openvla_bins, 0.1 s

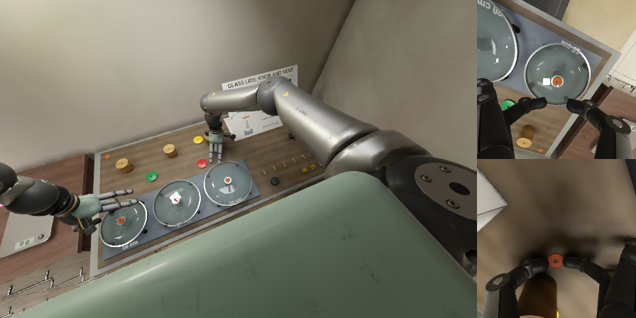R -108 -64 882, -1 51 86, -13 86 -50, 19, tips 0 -20 129, 23 103 129, 0 16 130, -23 102 130. L -459 200 554, -1 51 86, -74 58 -35, 27, tips 0 24 129, 23 -100 132, 0 -21 130, -23 -102 129. Base. Camera 736, 0 -51 -86

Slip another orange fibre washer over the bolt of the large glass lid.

128 128 128 128 128 128 24 128 128 128 128 128 128 128 128 128 128 128 128 128 128 128 128 128 128 56 128 128 128 128 128 128 128 128 128 128 128 128 128 128 128
